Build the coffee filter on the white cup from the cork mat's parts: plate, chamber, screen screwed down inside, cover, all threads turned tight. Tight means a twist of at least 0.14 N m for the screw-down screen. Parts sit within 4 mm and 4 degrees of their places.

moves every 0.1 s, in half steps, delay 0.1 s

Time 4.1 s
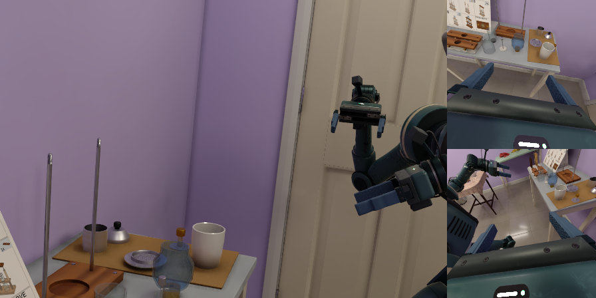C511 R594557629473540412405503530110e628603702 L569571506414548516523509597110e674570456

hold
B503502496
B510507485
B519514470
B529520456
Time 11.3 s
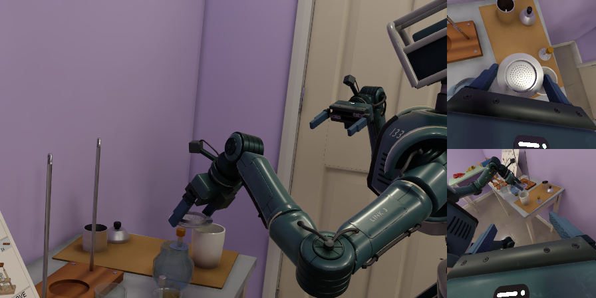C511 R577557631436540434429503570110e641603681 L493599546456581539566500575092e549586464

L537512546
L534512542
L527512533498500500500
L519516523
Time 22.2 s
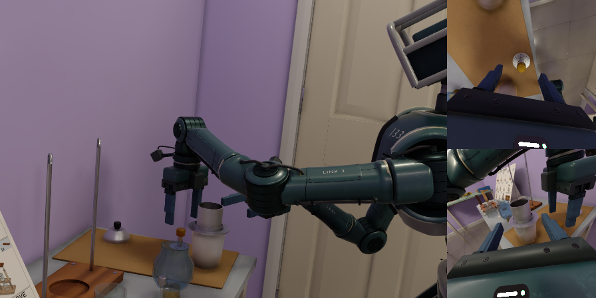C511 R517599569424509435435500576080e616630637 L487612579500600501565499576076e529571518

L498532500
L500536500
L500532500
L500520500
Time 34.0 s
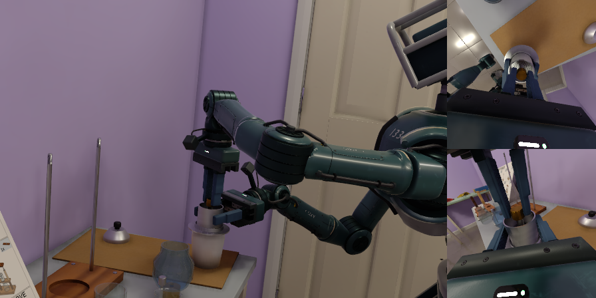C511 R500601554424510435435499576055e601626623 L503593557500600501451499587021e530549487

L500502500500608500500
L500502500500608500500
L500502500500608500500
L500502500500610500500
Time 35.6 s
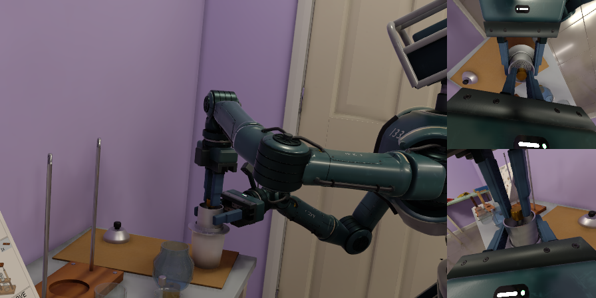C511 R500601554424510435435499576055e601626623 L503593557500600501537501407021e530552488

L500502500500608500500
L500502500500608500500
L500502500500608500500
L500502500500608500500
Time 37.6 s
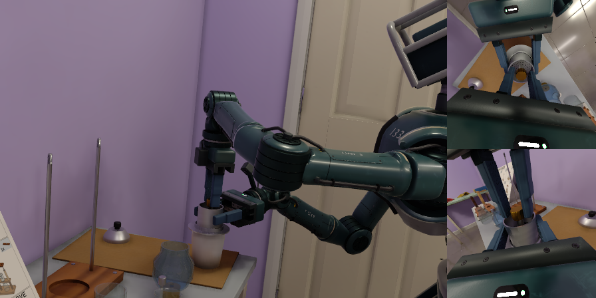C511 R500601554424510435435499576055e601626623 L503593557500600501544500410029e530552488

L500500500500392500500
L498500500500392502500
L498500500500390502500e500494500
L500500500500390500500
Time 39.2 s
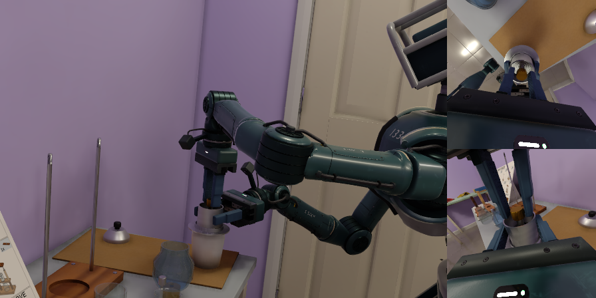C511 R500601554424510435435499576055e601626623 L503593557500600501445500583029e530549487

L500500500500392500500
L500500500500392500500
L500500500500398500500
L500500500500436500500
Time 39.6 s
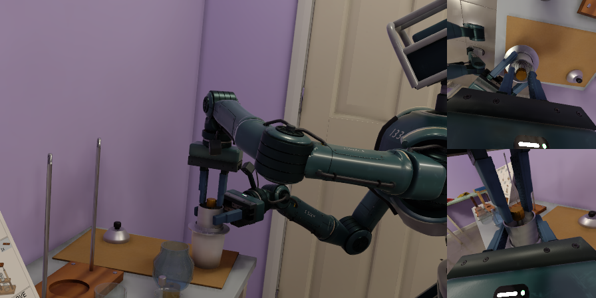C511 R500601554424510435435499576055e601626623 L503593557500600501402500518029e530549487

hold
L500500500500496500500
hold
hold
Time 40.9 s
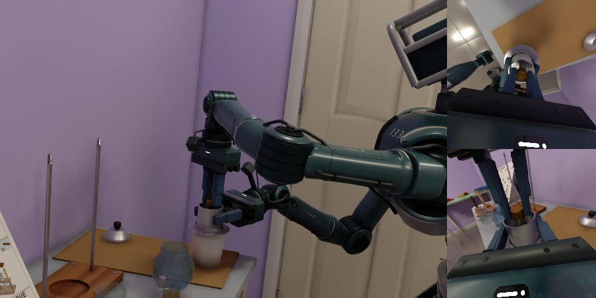C511 R500601554424510435435499576055e601626623 L503593557500600501442499582021e530549488

L500500500500608500500
L500502500500608500500
L500502500500610500500
L500502500500610500500
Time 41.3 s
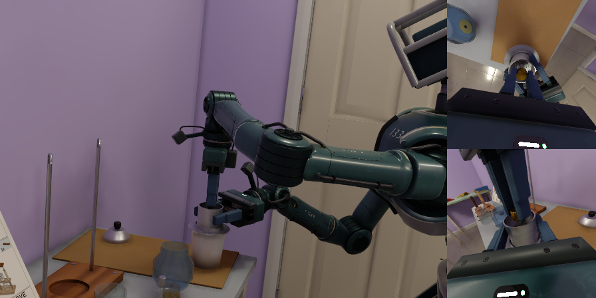C511 R500601554424510435435499576055e601626623 L503593557500600500520500598021e530550488

L500502500500610500500
L500502500500608500500
L500502500500608498500
L500502500500608498500e500494502
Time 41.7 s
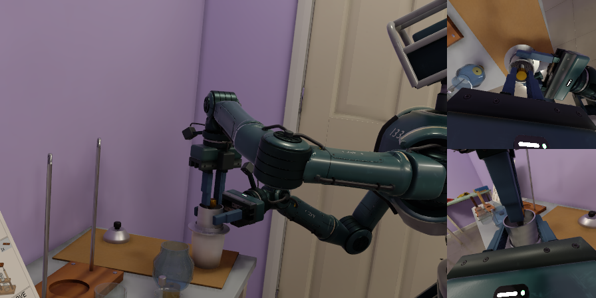C511 R500601554424510435435499576055e601626623 L503593557499600500585500552021e530551488

L500502500500610500500
L500502500500610500500
L500502500500610498500
L500502500500608498500
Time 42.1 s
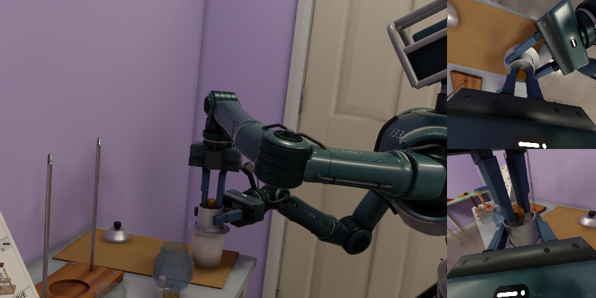C511 R500601554424510435435499576055e601626623 L503593557499600501596501473021e530551488

L500502500500610500500
L500502500500608500500
L500502500500608498500
L500502500500608498500
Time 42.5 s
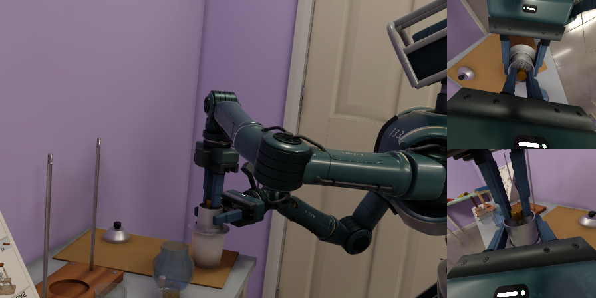C511 R500601554424510435435499576055e601626623 L503593557499600501546501411021e530552488

L500502500500608500500
L502502500500610500500
L500502500500610500500
L500502500500610500500
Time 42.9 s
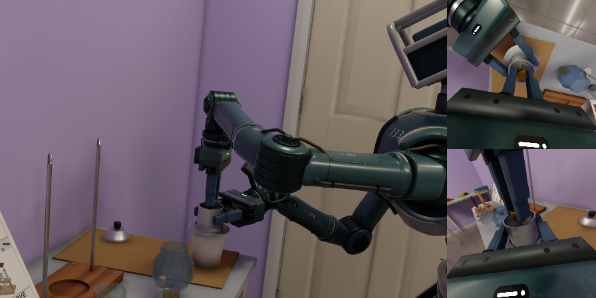C511 R500601554424510435435499576055e601626623 L503593557500600501468501405021e530553488

L500502500500602500500
L500502500500564500500
hold
L500502500500504500500
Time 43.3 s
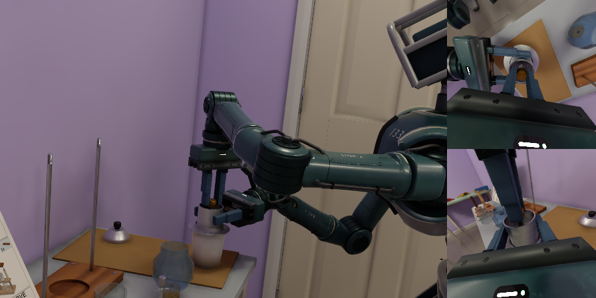C511 R500601554424510435435499576055e601626623 L503593557500600501415500447021e530553488

hold
hold
L500502500500496500510
L500502500500486500508
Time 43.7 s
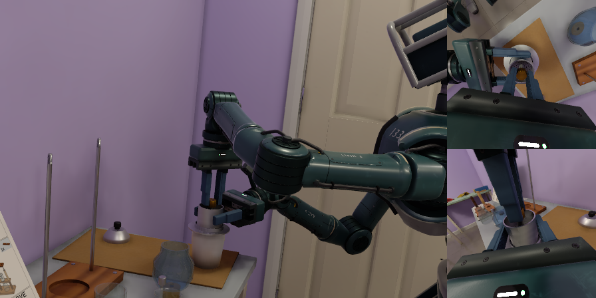C511 R500601554424510435435499576055e601626623 L503593557500600501414500449021e530553488

L500502500500450500500e500494500
L500498500500412500500
L500498500500394500500
L500500500500392500500
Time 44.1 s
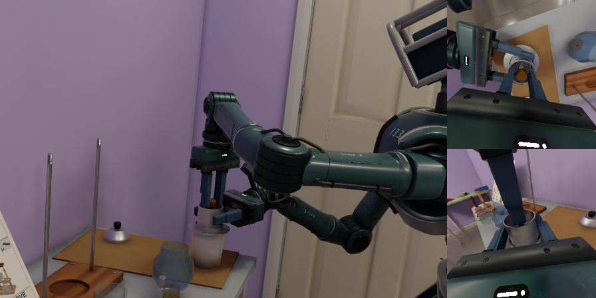C511 R500601554424510435435499576055e601626623 L503594557500600501438500422029e530553488

L500500500500392500500
L500500500500392500500
L500500500500392500500e500494500
L500500500500392500500
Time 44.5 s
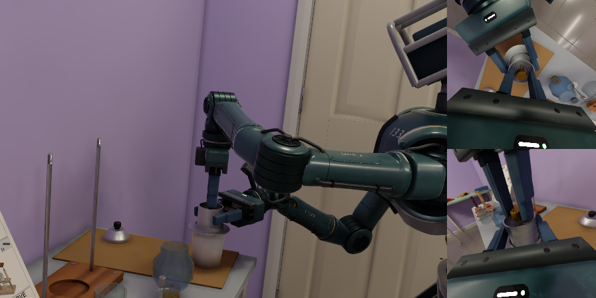C511 R500601554424510435435499576055e601626623 L503594557500600501515501401029e530553488

L500500500500392500500
L500502500500392500500
L500500500500390500500
L500500500500392500500
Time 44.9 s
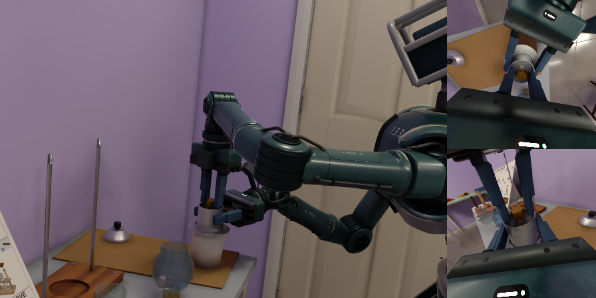C511 R500601554424510435435499576055e601625624 L503594557500600501582500443029e530552488

L500500500500392500500e503490496
L500500500500392502500
L500498500500392502500
L500498500500390500500
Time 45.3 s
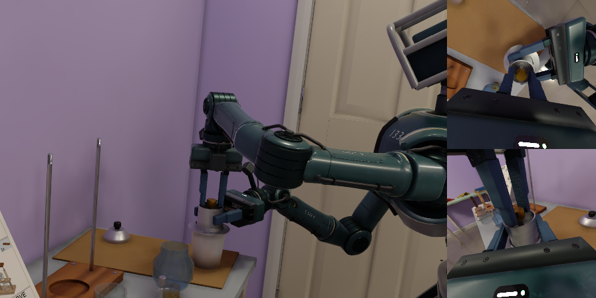C511 R500601554424510435435499576055e601627623 L503594557500600501598500520029e530551488

L500500500500390500500
L500500500500392500500
L500500500500392500500
L498500500500392500500
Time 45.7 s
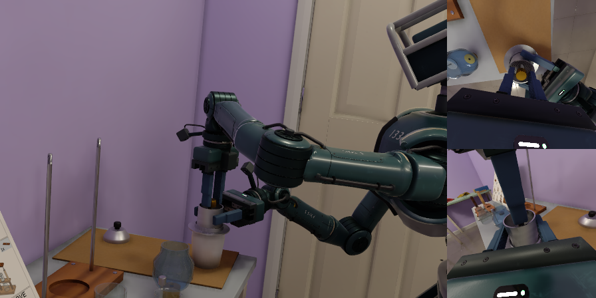C511 R500601554424510435435499576055e601626623 L503594557500600501551499586029e530550488

L498500500500392500500
L500500500500392500500
L500500500500392500500
L500500500500392500500
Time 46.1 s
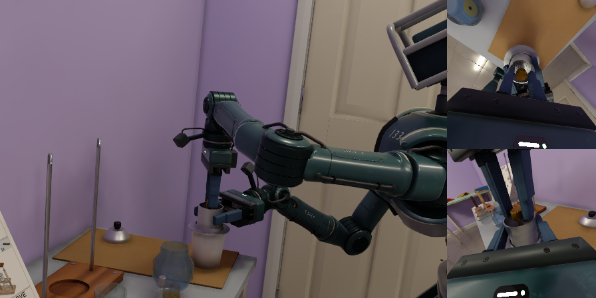C511 R500601554424510435435499576055e601626623 L503594557500600501472499596029e530550487

L500500500500392500500
L500500500500392500500e500488502
L500500500500390500500
L502500500500398500500
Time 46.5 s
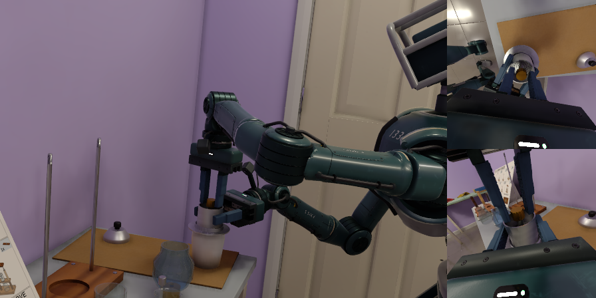C511 R500601554424510435435499576055e601626623 L503594557500600501411499546029e530549487

L500502500500436500500
L500500500
hold
hold
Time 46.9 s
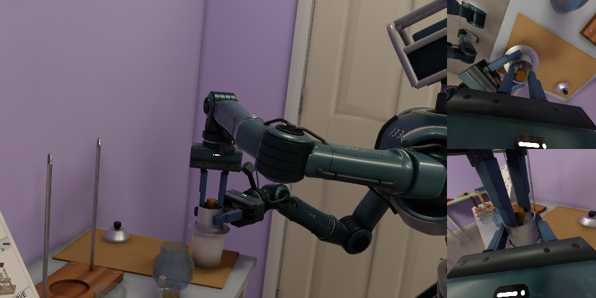C511 R500601554424510435435499576055e601626623 L503594557499600501400499498029e530548487

L500500500500502500484
L500500500500512500500
L500500500500548500500
L500500500500586498500
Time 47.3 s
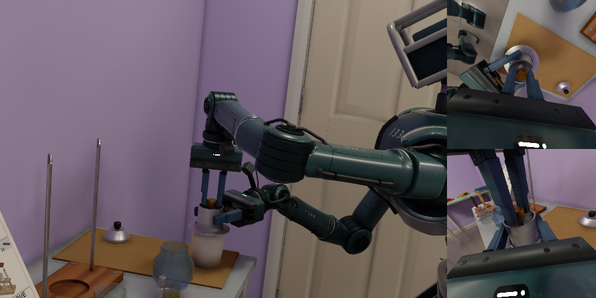C511 R500601554424510435435499576055e601626623 L503594557499600501400499502021e530548487

L500500500500604498500
L500500500500608500491
L500500500500610500500
L500500500500608500500
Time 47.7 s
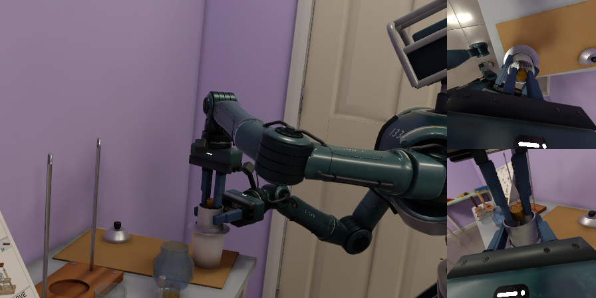C511 R500601554424510435435499576055e601626623 L503594557500600501426499567021e530549487

L500500500500608500500
L500500500500608500500
L500500500500608500500
L500500500500606500500
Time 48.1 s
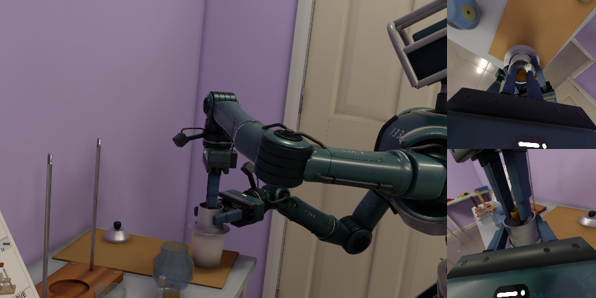C511 R500601554424510435435499576055e601626623 L503594557500600501499499600021e530550488

L500500500500608500500e500494502
L500500500500610500500
L500500500500608500500
L500500500500608500500
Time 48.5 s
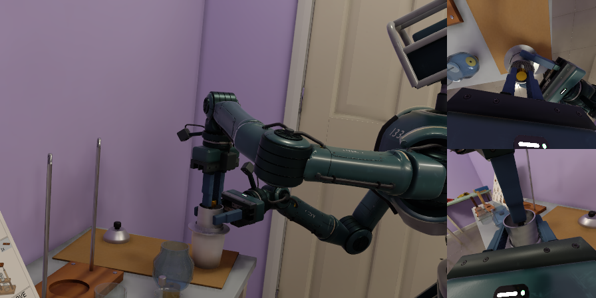C511 R500601554424509435435499576055e601626623 L503594557500600501571500570021e530550488

L500500500500608500500
L500500500500602500500
L500500500500580500500
L500500500500554500500
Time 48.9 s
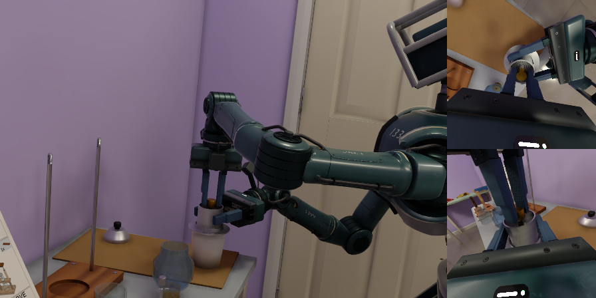C511 R500601554424510436435499576055e601626623 L503594557500600501600500498021e530551488

L500500500500532500500
L500500500500518500500
hold
hold
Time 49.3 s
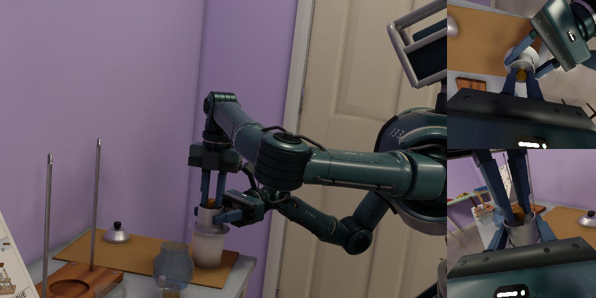C511 R500601554424510436436499576055e601626623 L503594557500600501596501471021e530552488

R500500498500498500525 L500500500500502500515
L502498500
hold
R502498502 L498494500
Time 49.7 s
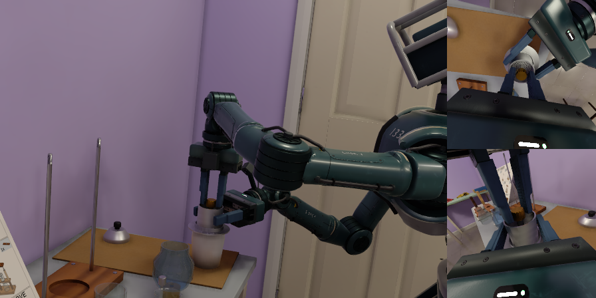C511 R500601554424510436435499576065e601626623 L503594557500600501595501470030e530552488

R514498512502500498500 L491484503
R529498523505500495500 L481476507500498500500
R538502530512500486500 L461476514506492501500
R541504535518500476500 L444480520514484502500
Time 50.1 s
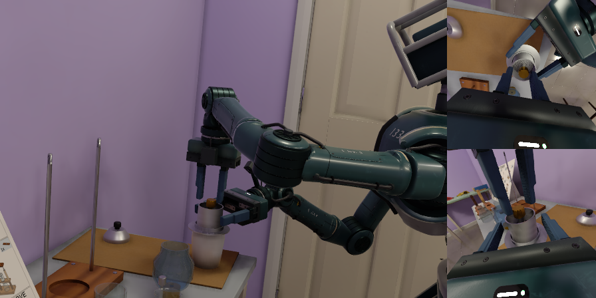C511 R503600556424512436435499576080e603627625 L501591558499600501596501471036e530550489

R539504534522500473500 L438490521517478505500
R537506534525500471500 L442500523519474505500
R538506532525500469500 L446506524521472505500
R538506532523500471500 L448508520521472505500
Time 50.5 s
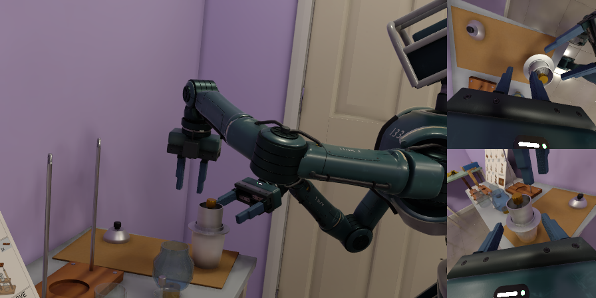C511 R512601564429536440435499576080e602626629 L489588562496599513599505486036e529550493

R540504532522500473500 L453510519521472505500
R540504532522500475500 L455510519521474505500
R536502530515500480500 L456512520521474505500
R527500524508500489500 L458514520521474505500
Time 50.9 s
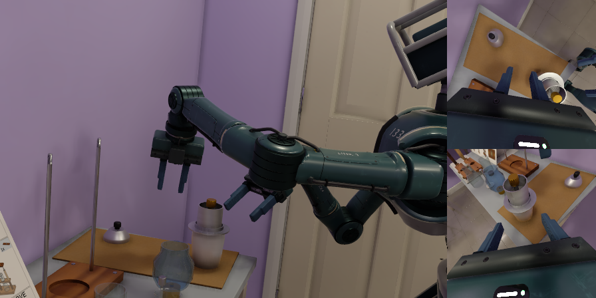C511 R520602571438559448435499576080e596622633 L478590567489596527599509508036e529554494

R516500513505500495500 L458516520521472505500
L459516518521472505500
L459520518521472505500
L459520518521474507500
